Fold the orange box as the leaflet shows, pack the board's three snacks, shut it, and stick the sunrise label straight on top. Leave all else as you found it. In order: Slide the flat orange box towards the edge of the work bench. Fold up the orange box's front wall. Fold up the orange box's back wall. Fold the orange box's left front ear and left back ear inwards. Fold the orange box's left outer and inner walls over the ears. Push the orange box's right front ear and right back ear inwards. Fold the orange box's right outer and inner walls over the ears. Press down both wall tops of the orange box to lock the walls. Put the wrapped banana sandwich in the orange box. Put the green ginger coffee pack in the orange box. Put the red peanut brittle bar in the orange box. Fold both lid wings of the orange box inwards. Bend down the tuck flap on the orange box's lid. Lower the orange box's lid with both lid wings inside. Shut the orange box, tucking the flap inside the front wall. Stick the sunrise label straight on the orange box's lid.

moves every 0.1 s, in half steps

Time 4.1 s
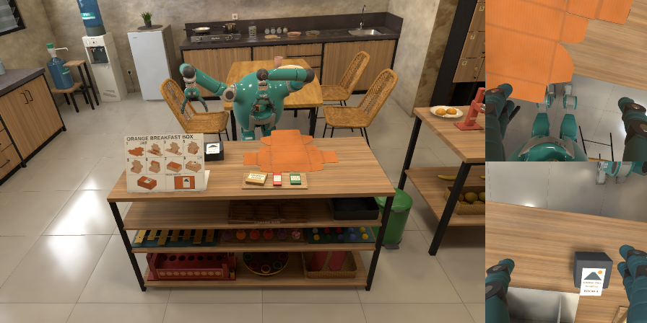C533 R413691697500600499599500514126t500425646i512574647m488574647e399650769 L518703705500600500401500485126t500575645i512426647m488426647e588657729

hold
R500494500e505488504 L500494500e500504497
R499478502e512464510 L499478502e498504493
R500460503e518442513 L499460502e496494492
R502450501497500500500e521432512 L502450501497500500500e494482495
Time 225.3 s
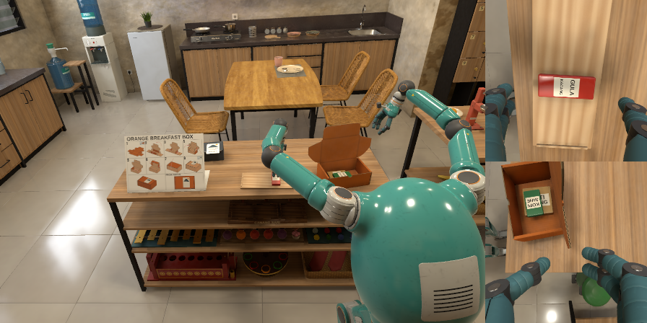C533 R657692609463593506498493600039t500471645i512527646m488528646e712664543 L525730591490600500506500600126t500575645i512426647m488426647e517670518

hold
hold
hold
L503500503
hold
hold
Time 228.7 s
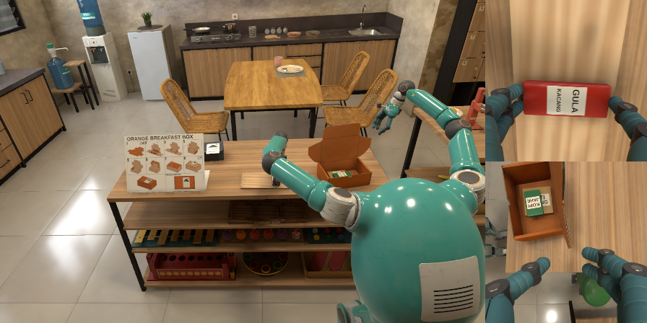C533 R657692609463593506498493600039t500471645i512527646m488528646e712664543 L526746592490599501506500600106t500562646i512439647m488439647e517678519

hold
L503452490500508500500
L511408478500518500500
L536406463500532500500e476446470
L565438447499542502500e479454472
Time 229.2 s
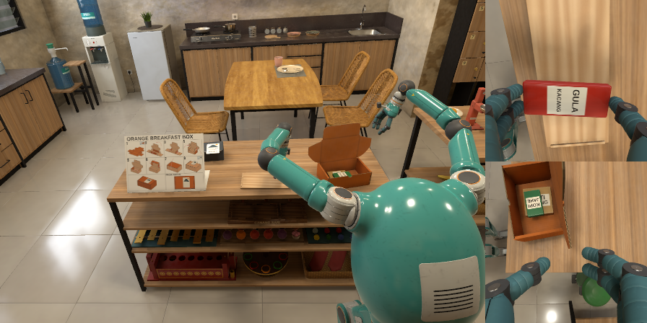C533 R657692609463593506498493600039t500471645i512527646m488528646e712664543 L531730585490599503524499597106t500562646i512439647m488439647e513670514

L586458444500548500500
L599470450498554499500
L610478464498558499500
L614486478498558499500
L619490492498558499500
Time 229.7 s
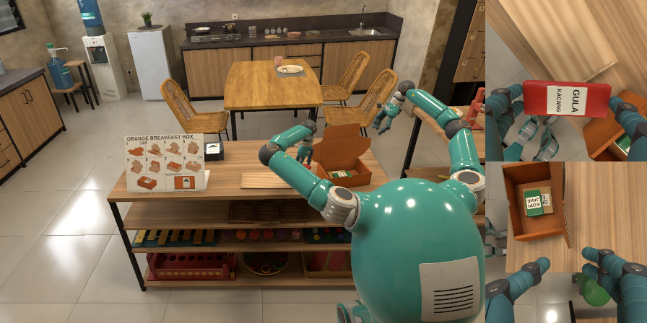C533 R657692609463593506498493600039t500471645i512527646m488528646e712664543 L557724575492599507566500575106t500562646i512439647m488439647e514664514

L621494499500558500500
L621498507500554500500e570498550
L619500516500546500500e578498550
L619504523500540500500e585506547
L619510529498536499500e597512546
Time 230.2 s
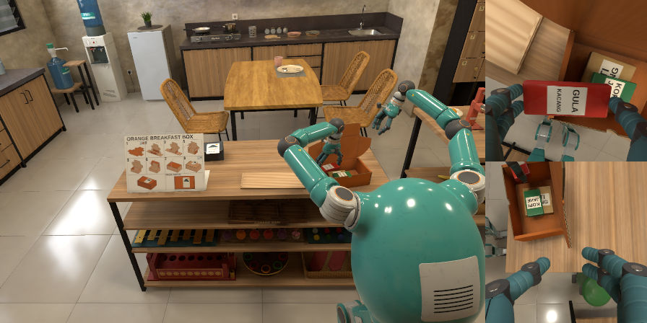C533 R657693609463593506498493600039t500471645i512527646m488528646e712664543 L590724578495599510593501537106t500562646i512439647m488439647e534665527

L619508531500534497500
L609512528501530498500
L566504518503518500500
L522502505
hold
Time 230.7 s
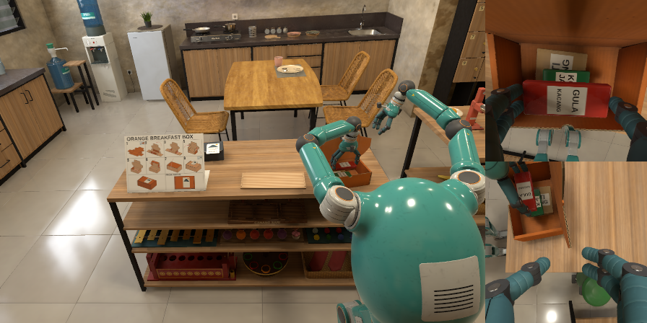C533 R657692609463593506498493600039t500471645i512527646m488528646e712664543 L612726584498599510599500516106t500562646i512439647m488439647e554667534

hold
hold
hold
L498536506
L498570509
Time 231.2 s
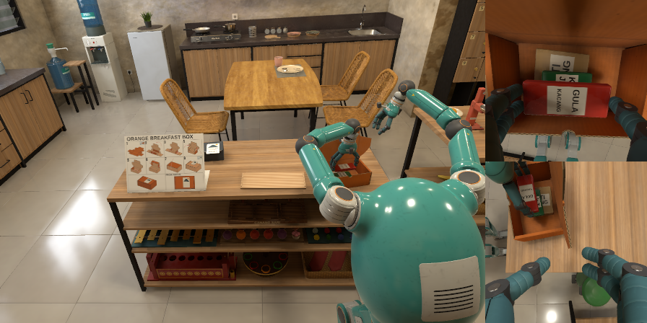C533 R657692608463593506498493600039t500471645i512527646m488528646e712664543 L612731585498599510599500516106t500562646i512439647m488439647e553669534

L499568507
L500542503t500493501i500504501m500504500
L500520500500502500500t500498500i500501500m500501500
Lt500501500i500499500m500499500
Lt500502500i500498500m500498500
Lt500503500i500497500m500497500
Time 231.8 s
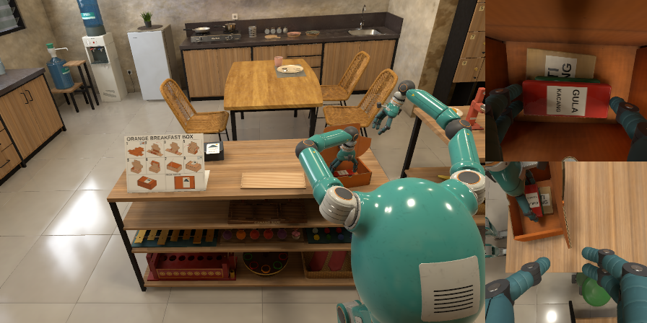C533 R657692609463593506498493600039t500471645i512527646m488528646e712664543 L612739585498599510599500515112t500565646i512436647m488436647e554675535

Lt500504500i500496500m500497500
hold
Li500498500m500498500
L500500500i500499500
Lm500499500
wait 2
L501450496t500502500i500498500m500497500
L495404491500502500500t500496500i500504500m500503500
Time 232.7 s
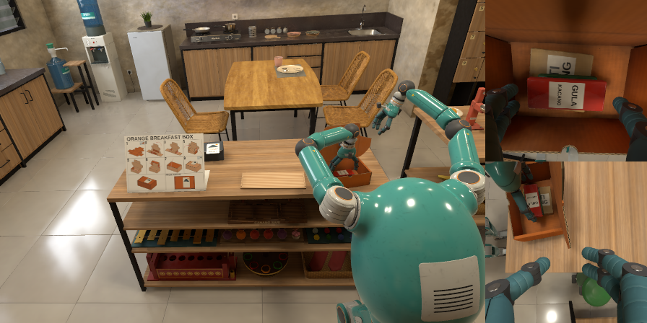C533 R657692609463593506498493600039t500471645i512527646m488528646e712664543 L612732585499599511599500515120t500569646i512432647m488432647e554673534

L471398481504518498500t500488500i500512500m500511500
L441422474507536498500
L416436472511550496500t500491500i500511500m500511500
L405446470511560496500t500495500i500512500m500511500
L402448474511564496500t500496500i500512500m500511500e391486441
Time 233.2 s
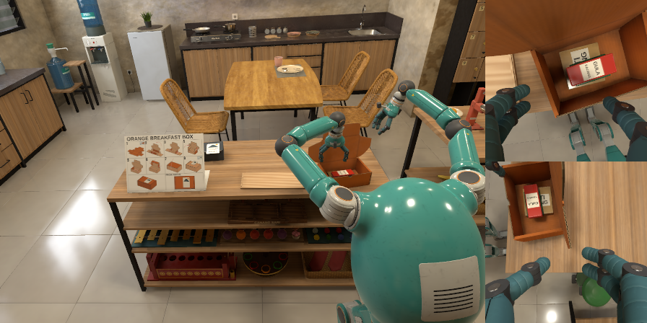C533 R657692609463593506498493600039t500471645i512527646m488528646e712664543 L592712578507598518596498473089t500555646i512450647m488449647e531663525

L406446482512564495500t500495500i500512500m500511500e407484436
L413444493512564495500t500493499i500512500m500511500
L418442502513566497500t500492499i500512500m500511500
L424440513514566496500t500491500i500512500m500511500
L431446521514566496500t500491500i500510500m500512500
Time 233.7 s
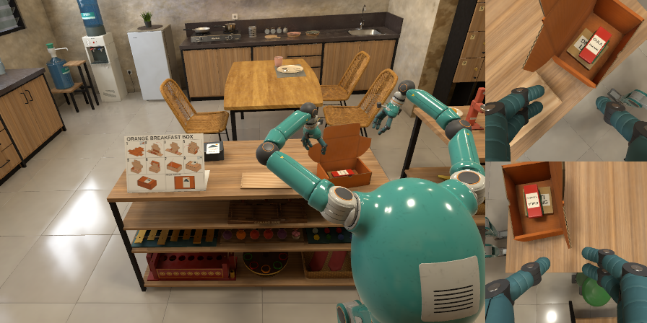C533 R657692609463593506498493600039t500471645i512527646m488528646e712664543 L570696578524595521563501423062t500545646i512467647m488464647e512661510

L448464547513560497500t500491500i500505500m500505500
R499504502 L466484573510552498500t500489500i500504500m500506500
R492522504 L487510578507540498500t500488500
R485540503 L503530568507526498500t500494499i500507499m500508499
R480546502 L514548543504514501500t500498500i500501500m500502500
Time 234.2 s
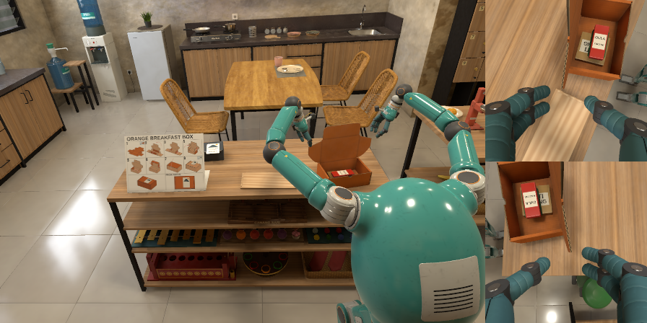C533 R656697609463593506498493600039t500471645i512527646m488528646e712666543 L564696594534592517531506405042t500531646i512472647m488472647e519665518

R483542502 L519554521t500495499i500503499m500504499
R489528501 L514534509t500498500i500498500m500498500
L504512501t500498500
hold
hold
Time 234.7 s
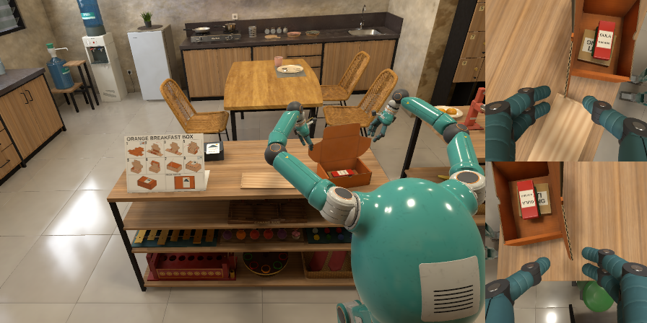C533 R653703609463593506498493600039t500471645i512527646m488528646e712669544 L567703596534593517529507405039t500529645i512473646m488472647e520668520

R495516503t500503500i500498500m500497500 L506516502t500497500i500502500m500502500
R489532504500498500500t500505499i500496499m500496499 L512530505t500495499i500504499m500504499
R486538504t500503500i500497500m500497500 L513538506500498500500t500497500i500503500m500503500
R485534506t500504500i500496500m500496500 L513536506t500496500i500504500m500505500
R486532504t500504501i500496501m500496501 L512532505t500497501i500503501e502508501
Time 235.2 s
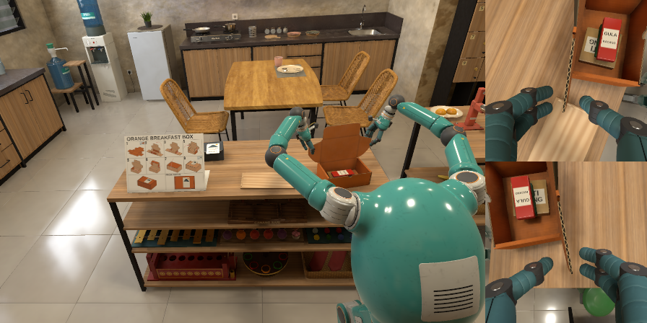C533 R650711610463593505497493600031t500476645i512524646m488524646e711673545 L570711598533593517530507405031t500525645i512477646m488476646e521672521

R487528503500498500500 L510530503t500496500i500504500m500504500
R490522502t500505500i500496500m500496500 L509522502t500496500i500504500m500505500
R494518501t500505500i500495500m500495500 L506518502500498500500t500495500i500505500
R497508500t500506500i500495500m500495500 Lm500504500
Rt500505500i500495500m500495500 Lt500496500i500504500m500505500
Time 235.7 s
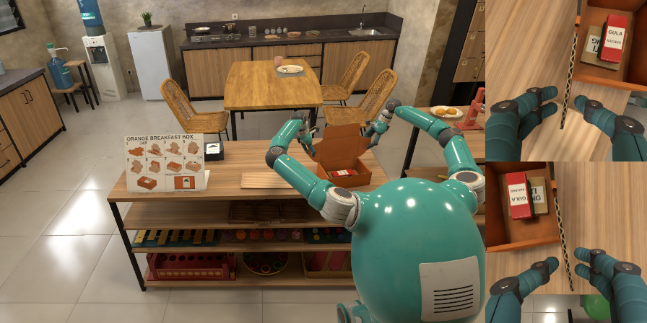C533 R648716611462593505497493600019t500482646i512518647m488518647e710676545 L571716598533593518531507405020t500519645i512482646m488482646e521673521

Rt500505500i500495500m500495500 Lt500495500i500505500
R500500497500504500500t500505500i500495500m500495500 L501500498498496499500i500505500m500505500
R499500489497522500500t500505500i500495500m500495500 L505500488497478497500t500496500i500505500m500505500
R498500477494544501500t500505500i500495500m500495500 L509500479495458496500t500495500i500505500m500505500
R499500470493552502500t500505500i500495500m500494500e540484484 L512500473494448498500i500505500m500502500
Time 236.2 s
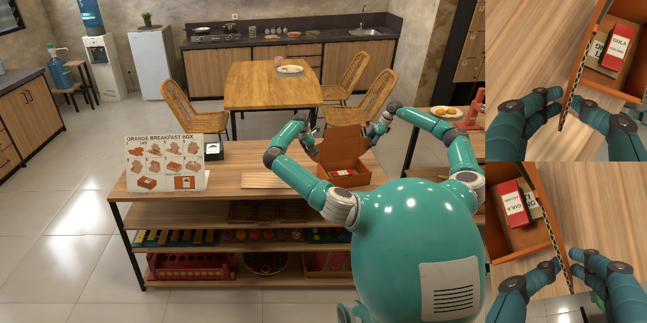C533 R648716608464593511518496598004t500490646i512511647m488512647e714675544 L573716595531592522550504414007t500512645i512489647m488488647e519673519

R497500469493554502500t500505500i500495500m500499500e534482484 L515500473493446496500t500495500i500505500m500499500
R493500471493554502500t500500499i500494500m500499499e526490488 L516498477494446495500t500495500i500505500
R488502474492554504500t500509496i500495498m500490496e518494491 L518500478495446493500t500501500i500505500
R485500474492554504500t500518490i500488493m500479491 L522500479495446493500t500492496i500507497m500512496
R482498475493554505500t500527484i500481489m500471486 L525500482495446493500t500483490i500513493m500523491
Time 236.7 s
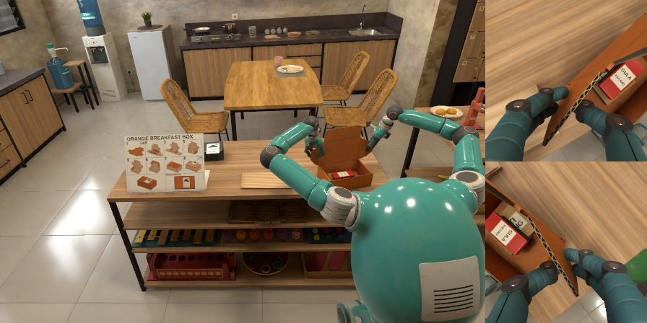C533 R645716600470593522564503577000t500493645i512505645m488513648e721672540 L577716590521593531586497449001t500508645i512496646m488484648e516669516

R479500478495554506500t500527483m500470485 L527500486495446493500t500474484i500519488m500530486
R476500482495554506500i500482490m500472486 L530500491496446492500t500476485
R473500485495554506500t500525484i500481489m500475487 L532500496498448493500i500519489m500525488
R472502487495552506500m500476488 L534500497498450493500i500520489m500522489
R468502489498548506500 L536500501501452493500i500521488
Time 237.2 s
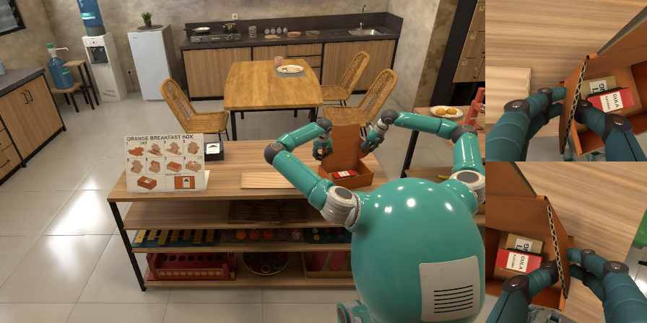C533 R639715596478592532592509537000t500494645i512507646m488509646e719669541 L584716588510592537600491496000t500506644i512494646m488491646e520667519

R465502492501544506500 L537500502502456494500m500520490e536486522
R469506490506534505500i500477488m500480490 L535504498508466496500
R480512486515524507500 L528510492517476498500
R487520481528512507500e516500493 L520518485528488500500t500477486i500525487m500517492
R495528478536502507500e527512489 L515526482536498504500
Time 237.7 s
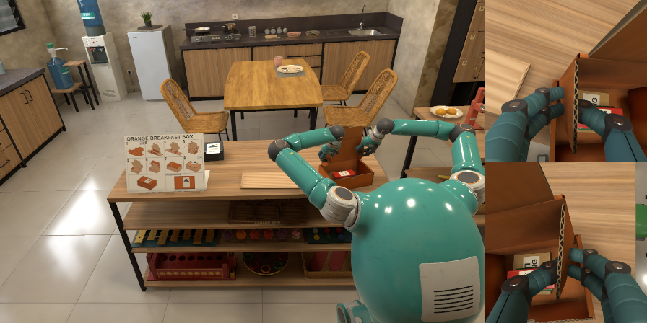C533 R635717592482584551598512515000t500494645i512509646m488507646e717669542 L590718585500584554597488520000t500506644i512492646m488492645e524665521

R501532477539498506500i500475487m500482491e530524489 L509532479539502506500
R503534481539498506500 L507536479539502506500
R506538484539496506500 L501540483539504506500
R507534485536496507500 L499540486536504507500
R504522493523498504500 L499528492520502504500
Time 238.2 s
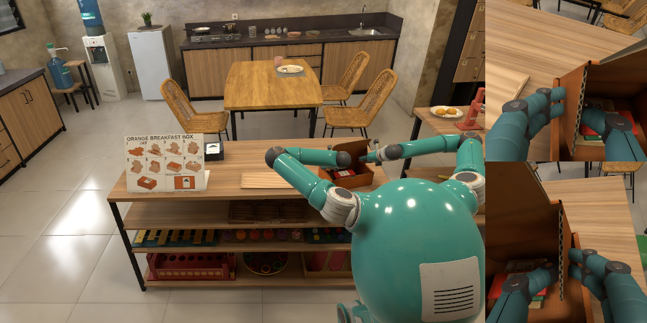C533 R637725587477561576597513519000t500494645i512508645m488507646e725677539 L590724580496560580598488514000t500507644i512493645m488492646e521672521

R498508499
hold
hold
Rt500514493i500487495m500490496
Rt500501500i500499500m500499500
Rt500498500i500501500m500501500
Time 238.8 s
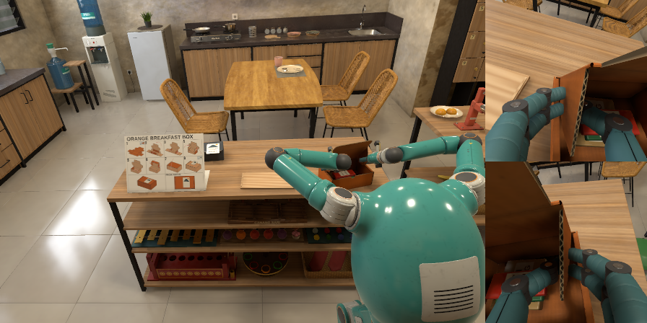C533 R637725587477559577597512519000t500493645i512509646m488508647e725679539 L590724580496559581598487514000t500507644i512494645m488492646e521673521

Rt500497500i500502500m500503500
Rt500497499i500503499m500504499
Rt500492500i500507500m500508500
Rt500492500i500508500m500508499
Ri500508501m500507500 Li500522489m500518491
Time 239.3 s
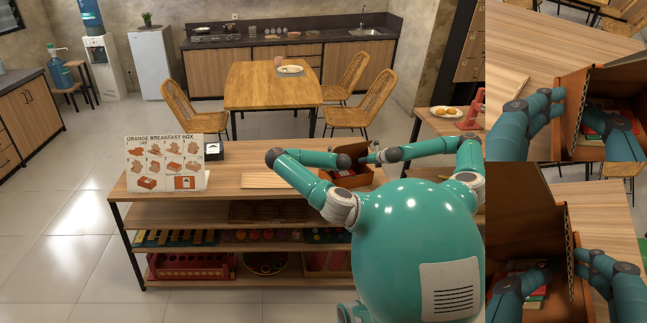C533 R637725587477559577597512520016t500484645i512517646m488517647e725679539 L590724580496559581598487514000t500507644i512494645m488492646e521673521

Rm500504499
Ri500500501
Ri500497500
Rt500499500m500498500
R506492487497500500500t500498500i500499500m500498500
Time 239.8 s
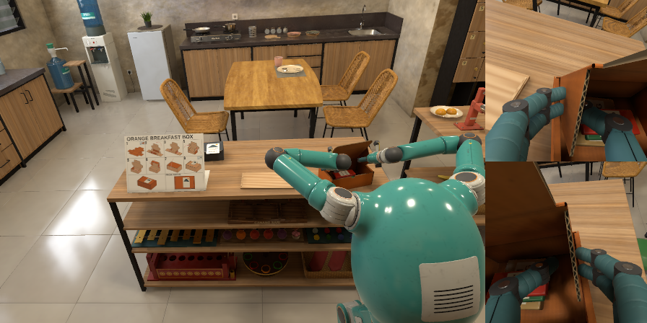C533 R637725587477560577597512520021t500482645i512519647m488521646e725679539 L590724580496559581598487514000t500507644i512494645m488492646e521673521

R518474460494500501500i500499500
R527460442484500497500t500497501i500501500m500499500
R531456437466500490500
R538460451462500489500t500491500i500509500m500507500e528438469 Le502502501
R556472474471500494500t500483500i500517500m500516500e545452455
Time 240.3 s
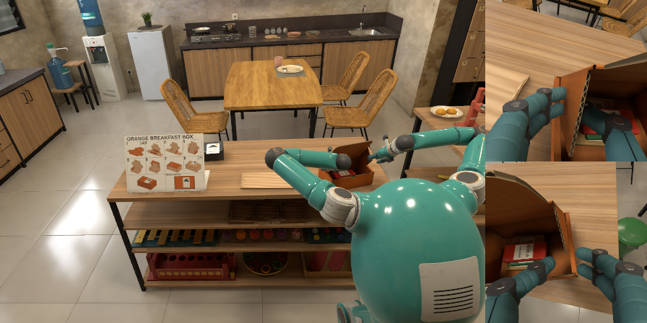C533 R646715573480576562598511518030t500476646i512523647m488523647e731668533 L590725580496559581598487514000t500507644i512494645m488492646e521673521

R567480498481492497500t500481500i500520500m500519500 L499508504499500502500
R564476517488478498500
R549468525491462498500
R527454527490448500500
R511444530489440501500
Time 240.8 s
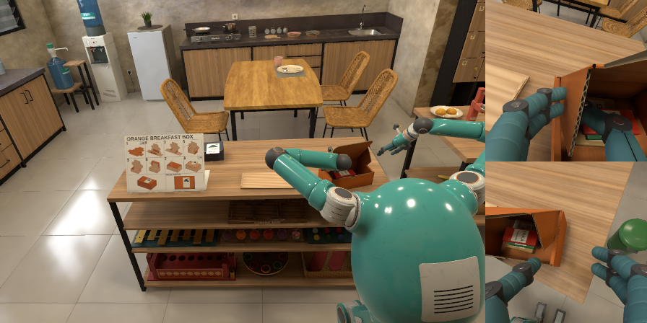C533 R658706578465582544588512546063t500460646i512540647m488539647e745662518 L590724580496559581598487514000t500507644i512494645m488492646e521673521

R507440532489440501500
R503442531485446503500
R494450526481464505500
R489458522476486506500
R485464518474512507500
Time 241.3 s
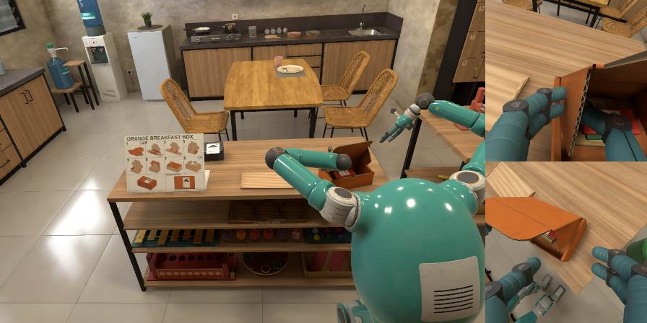C533 R657692584451586516569527567063t500459646i512540647m488540647e740662524 L590724580496559581598488514000t500507644i512494645m488492646e521673521

R479472516470532509500
R476480514465550508500e472480518
R474482512464560506500
R471482513464564506500
R471484513462566508500
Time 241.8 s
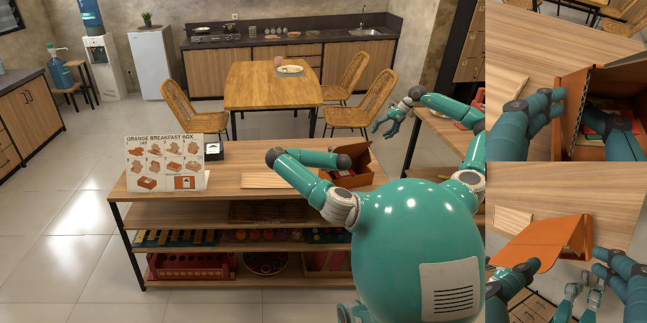C533 R651686587452587513587545521063t500459646i512540647m488540647e731657530 L590724580496559581598488514000t500507644i512494645m488492646e521673521

R471484513462566508500
R473484511462564508500
R471482513462564508500
R471484513462566508500
R470484511464564506500e470478509
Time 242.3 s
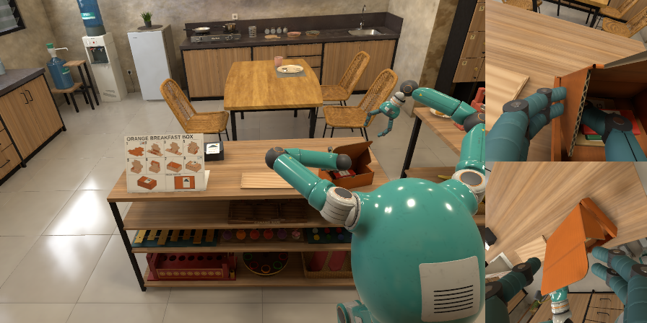C533 R642681590452587511570545445063t500459646i512540647m488540647e723653534 L590724580496559581598488514000t500507644i512494645m488492646e521673521

R465486510465560508500e467476509
R454492506469556506500
R443500500472548503500
R427504491476538501500
R413510485480530502500 Lt500484491i500514494m500512494
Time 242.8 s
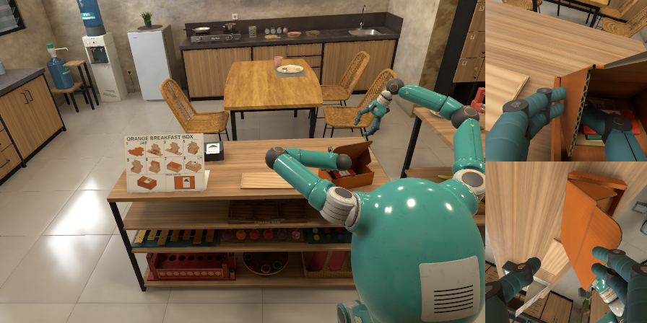C533 R626680590454588509536527411063t500459646i512540647m488540647e711648538 L590725580496559581598488514000t500507644i512494645m488492646e521673521

R399516481484522500500 Lt500496498i500504499m500503499
R390522476488516498500 Lt500501500i500499500m500499500
R384524474490514497500 Lt500502500i500498500m500498500
R400522477493512496500 L501502493t500500499i500499500m500499500
R443514487496506499500 L505484465496500499500t500501500i500499500m500499500
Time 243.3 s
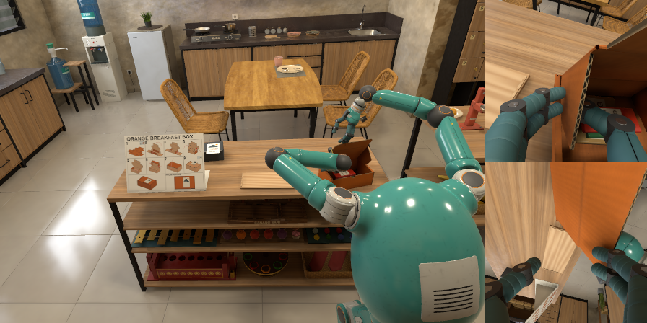C533 R600685584457590506524518405063t500459646i512540647m488540647e689647543 L590725579496559580598488514002t500510644i512492645m488489646e521673521

R484504494 L511466439487500497500t500506500i500495500m500495500
L515458429470500493500t500511501i500489501m500491500
L508460431455500491500t500508501i500492501m500494500
L486466442458500491500t500512501i500487501m500488500
L463476454468498492500t500517500i500482500m500483500
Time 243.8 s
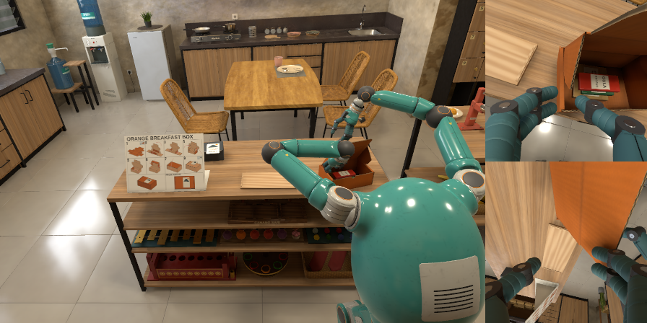C533 R598686583457590506523517404063t500459646i512540647m488540647e688647543 L591716562501579562597486518021t500520645i512482646m488481646e517664516

R500500500 L443490471478494489500t500524500i500476500m500476500e444486443
Re498492496 L438498487480486483500t500527500i500472500m500473500e440492440
Ri500501499 L451500503473474473500t500528500i500471500m500471500
L464500515467466465500t500529500i500475500m500475500
L472504518462462461500t500525500i500475500m500480501
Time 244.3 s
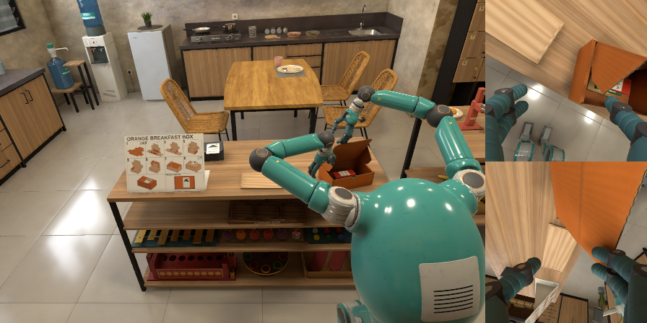C533 R598686583456590506523518404063t500459646i512539646m488540647e688646542 L578715559510591541588472540097t500558646i512444647m488444647e505663503

Ri500501500 L475502518461462460500t500515500m500486500
L475502518462462458500t500507499m500490499
Ri500501501 L475504518464460459500
L476506519462460461500
L482508522461462460500
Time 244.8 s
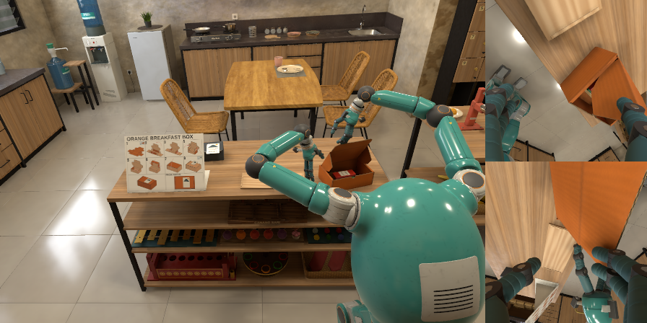C533 R598686583457590506523517404063t500459646i512540647m488540647e688646542 L571716564539591514548467581126t500573645i512427647m488428647e501667499

L490512525461462460500
L497516529461462460500e502522510
L504520532462460458500e502530510
L510524535464460459500e506536515
L518528538462462461500
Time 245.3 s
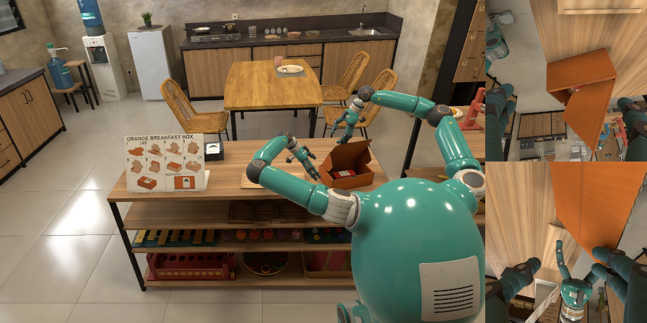C533 R598686583457590506523517404063t500459646i512540647m488540647e688646542 L572720571566575504509488599126t500574645i512427647m488428646e501676502

L522530542461462460500
L524532543462460458500
L521528538467464465500
L512516520483480480500
hold
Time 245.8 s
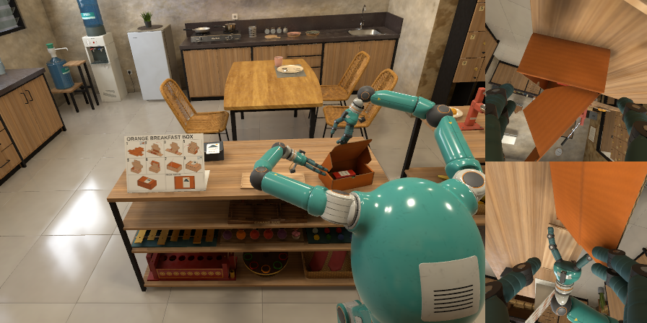C533 R598686583457590506523517404063t500459646i512540647m488540647e688646542 L578726581585552508479520596126t500574645i512427647m488428646e504687506

hold
hold
L520508504500500500500t500498501m500501501
L539518509t500497500i500502499m500502500
L544520510500498500500t500494502i500503501m500504501
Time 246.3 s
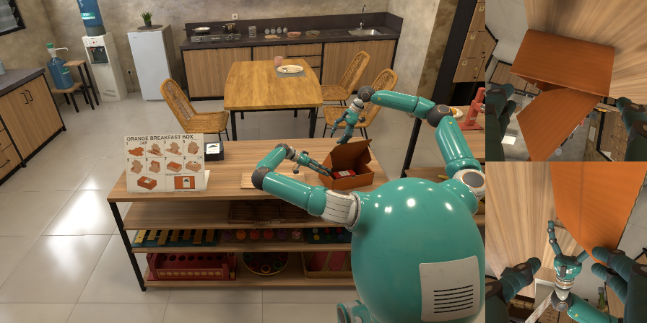C533 R598686583457590506523517404063t500459646i512540647m488540647e688646542 L582728582585552508479520596126t500572646i512428647m488428647e506689508

R501502498498500499500i500501499 L536514509t500497500i500502500m500503500
R503514484491498498500 L526510506497498500500t500496501i500503501m500503501
R506530471483496496500 L515506504t500488503i500510503m500509503
R507542470478498495500 L506502502498500499500t500497499i500503499m500499499
R505548475477500494500 L500498503497500497500m500498499
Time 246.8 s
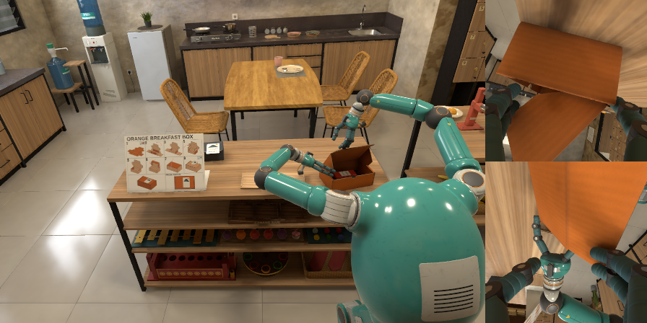C533 R600692577460591493525504403062t500459646i512537645m488540647e688649543 L588731583585552508478521595114t500565647i512436648m488431647e509690511

R503558484474500494500i500505501 L499498502t500506498i500499498
R501562493474500494500 Lt500501500m500503501
R500564503481500495500i500505502 Lt500486503i500510502m500514504
R497562510490500497500i500505502 L499496502497502500500t500470504i500520504m500524505
R497558513498500499500 L487498500498512499500t500464502i500524503m500529505
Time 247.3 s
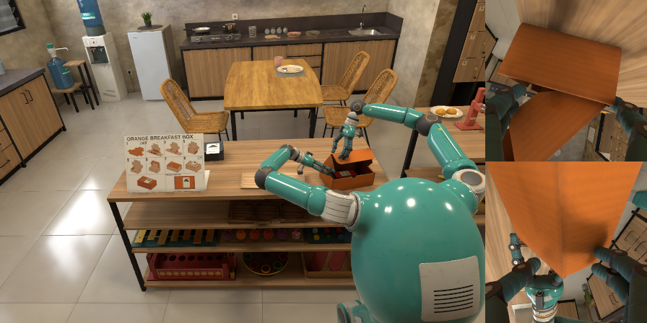C533 R600706576464590477525486404064t500459646i512542646m488540647e683658547 L588731583585552507479522595109t500563647i512442649m488431647e509690511

R497556513 L478498498498520496500m500528504
R497554513507500501500i500496500 L484500497498516496500t500478498i500512499m500519500
R498554512512500502500i500493500 Lt500491498i500503499m500507499
R502552504522502505500i500492500m500495500 L501502493499502502500t500497498i500498498m500500498
R503542497530502507500i500492500 Lt500499497i500498497m500500497
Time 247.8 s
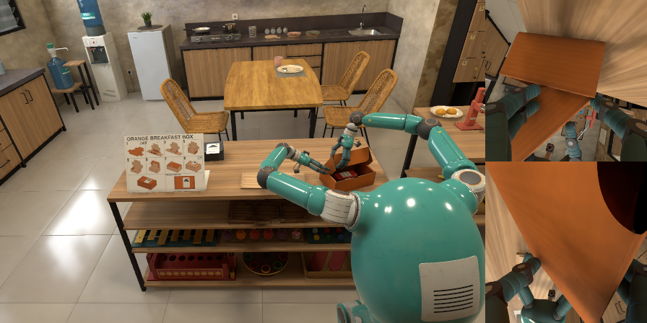C533 R599721578461591487525497403067t500459646i512543647m488543646e686664548 L584730583587550499489522597065t500540647i512459649m488458649e512692513

R503522497522500505500i500492500m500494500 Lt500502498i500498498m500498497
Rt500506499i500498500m500496500 Lt500496498i500504498m500504498
Rt500512498i500497499m500493500 Lt500505499i500496499m500498499
Rt500515498i500496499m500491500 Lt500515500i500488500m500490500
Rt500509499i500498500m500493500 Lt500526499i500478500m500480500
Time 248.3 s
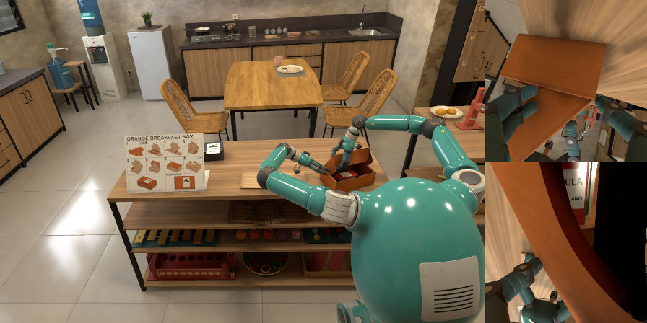C533 R599722578460591493525504403058t500464645i512537646m488540647e690663548 L584731583586550498489522597079t500549646i512453647m488453647e512692513

R501504498t500506500 Li500480500m500481500
Rt500502500i500501500m500497500 Lt500512499m500487499
R500500500500500500500i500502500 L500500500t500502500
hold
Ri500501500
Rt500505500i500498500m500495500
hold
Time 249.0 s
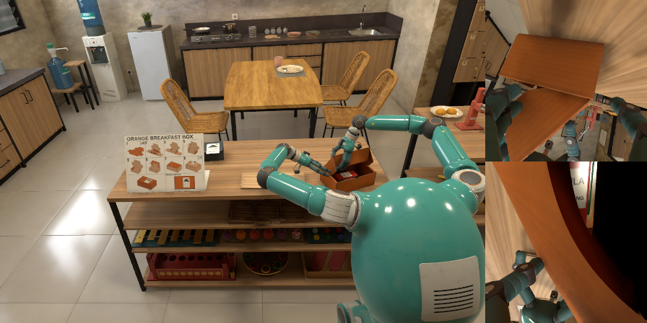C533 R599722578460591494525504403058t500464645i512538647m488540647e690663548 L585731583586550499489522597111t500564645i512437647m488437646e512692513

R500502500t500503500i500499500m500496500
R501506498t500502500i500501500
R501508498497502500500t500501500m500497500 L499500502
hold
R501506498498500499500i500501500m500498500
Ri500501500
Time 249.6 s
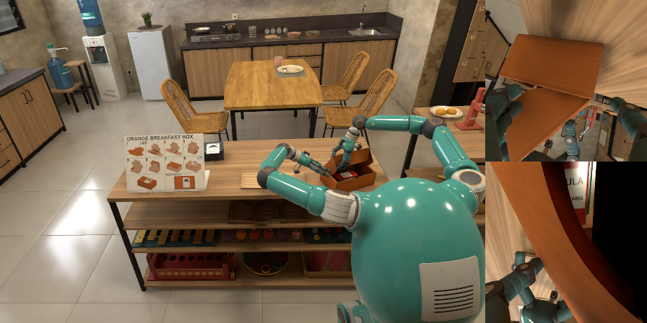C533 R599722578459591493525504403059t500463645i512538647m488540647e690663548 L584731583586550499489522597111t500564645i512437647m488437646e512692513

hold
Ri500501500
Rt500502500 L502498501499502504500t500497500i500501500m500502500
L502498501500504516500t500489502i500507502m500508502
L500500503501506524500t500495500i500505500m500505500
